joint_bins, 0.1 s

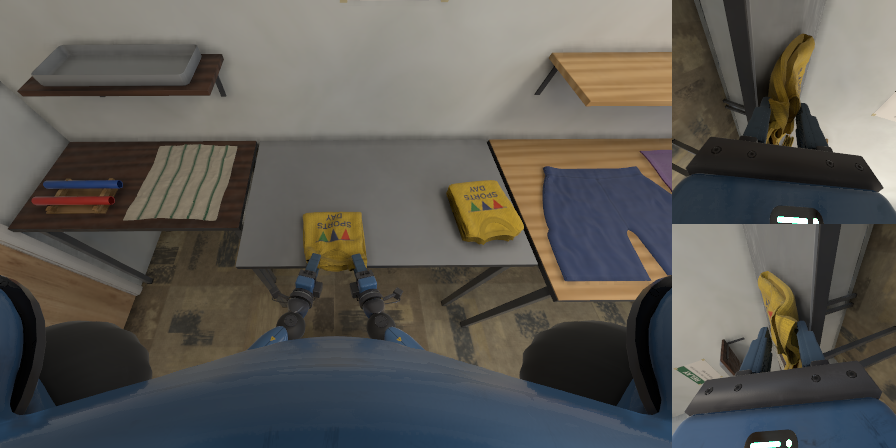R joints -40 -28 101 -85 -25 3, 404 -67 39, 93 22 -31, -30 -7 -95, 37. L joints -39 -28 101 -84 -24 2, 406 65 39, 92 -23 -31, 30 -7 95, 37. Torso joints 672. Base. Head 0 60. Camera 97 0 821, 50 0 -87, 0 -100 0

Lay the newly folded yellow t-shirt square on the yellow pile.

128 128 128 128 128 128 93 128 128 128 128 128 128 93 128 128 128 128 128 128
